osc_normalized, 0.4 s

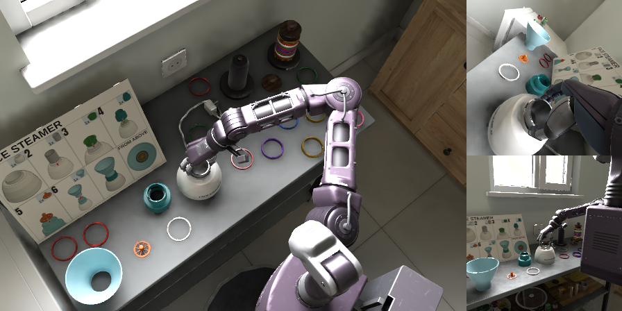R 438 -186 110, 3 -2 -100, 58 81 0, 49, tips 13 8 105, 20 69 105, 5 70 106, -8 36 47, -18 35 43. Base. Camera 167 222 1306, 16 -37 -91, -84 -53 7

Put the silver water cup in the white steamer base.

[0.000, 0.000, 0.000, 0.000, 0.000, 0.000, -0.41, -0.005, -0.112, 0.007, 0.007, 0.064, 0.000, 0.000, 0.074, 0.006, 0.000, 0.000, 0.000, 0.000, 0.000, 0.000, 0.000, 0.000, 0.000]
